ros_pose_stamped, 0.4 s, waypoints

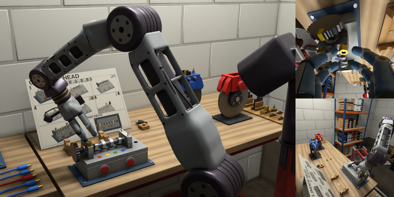R 642 -387 140, -46 -11 -88, 23 -97 0, 28, tips 18 -22 146, 18 22 146, -18 22 146, -18 -21 147. Base. Camera 550 650 591, -11 -95 -30, -99 12 -1
pose: {position: {x: 0.6416, y: -0.3872, z: 0.1396}, orientation: {x: 0.963, y: 0.114, z: -0.242, w: 0.026}}
gripper: {position: 0.0279}
thumb: {thumb_x: 0.0183, thumb_y: -0.0216, thumb_z: 0.1464}
index: {index_x: 0.0184, index_y: 0.0223, index_z: 0.1460}
middle: {middle_x: -0.0184, middle_y: 0.0219, middle_z: 0.1465}
ring: {ring_x: -0.0184, ring_y: -0.0214, ring_z: 0.1465}
base: {forward: 0.0000, left: 0.0000, turn_left: 0.000}

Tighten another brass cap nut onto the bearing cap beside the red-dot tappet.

pose: {position: {x: 0.6519, y: -0.3971, z: 0.1408}, orientation: {x: 0.797, y: 0.552, z: -0.201, w: 0.142}}
gripper: {position: 0.0278}
thumb: {thumb_x: 0.0183, thumb_y: -0.0222, thumb_z: 0.1460}
index: {index_x: 0.0184, index_y: 0.0222, index_z: 0.1461}
middle: {middle_x: -0.0184, middle_y: 0.0215, middle_z: 0.1467}
ring: {ring_x: -0.0184, ring_y: -0.0215, ring_z: 0.1462}
